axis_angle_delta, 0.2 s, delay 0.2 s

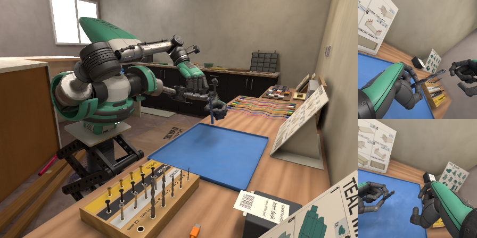R 513 38 241, 10 8 -99, 91 -40 6, 15, tips 17 26 106, 17 68 107, 7 43 74, -10 40 66, -22 40 59. L 546 115 161, -18 -98 -11, -98 18 1, 1, tips 17 -35 106, 19 -56 108, 6 -45 63, -10 -42 56, -22 -41 51. Base. Camera 862 -737 426, -46 83 -32, 87 49 4

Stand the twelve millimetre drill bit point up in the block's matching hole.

right position: 0.0 0.4 0.1; rotation: 1.00 0.06 -0.05 0.4; gripper: 1.5; thumb: 0.0 -0.1 0.0; index: 0.0 -0.1 0.0; middle: 0.0 0.0 -0.1; ring: 0.0 0.0 0.0; little: 0.0 0.0 0.0
left position: 0.0 0.0 0.2; rotation: -0.59 -0.68 0.43 1.0; gripper: 0.0; thumb: 0.1 -0.5 -0.2; index: 0.0 0.4 -0.3; middle: 0.0 0.0 0.0; ring: 0.0 -0.1 0.0; little: 0.1 0.0 0.0
base: 0.0 0.0 0.0
